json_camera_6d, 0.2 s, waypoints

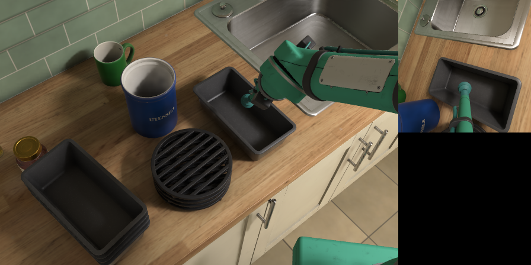R 113 -74 1027, -13 8 99, 87 50 7, 40. Camera 911, 0 -56 -83
{"arm": {"position": [0.113, -0.074, 1.027], "rotation": [0.484, -0.864, 0.137, 0.866, 0.496, 0.069], "gripper": 0.040}}

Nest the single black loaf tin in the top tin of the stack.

{"arm": {"position": [0.110, -0.071, 1.036], "rotation": [0.470, -0.848, 0.246, 0.878, 0.477, -0.035], "gripper": 0.040}}
